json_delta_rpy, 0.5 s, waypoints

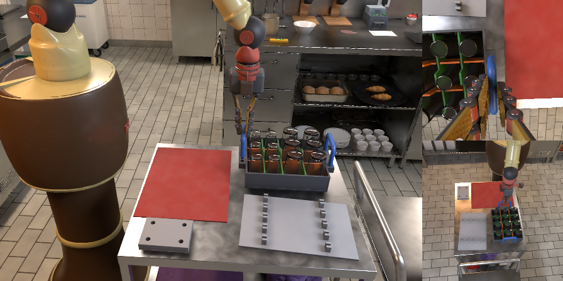R 576 -153 150, 0 0 -100, -100 10 0, 11. Base. Camera 461 -1072 699, 2 84 -54, 100 -2 0

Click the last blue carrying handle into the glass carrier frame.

{"arm": {"position": {"x": -0.6, "y": -0.6, "z": -9.8}, "grip": 0.00}}
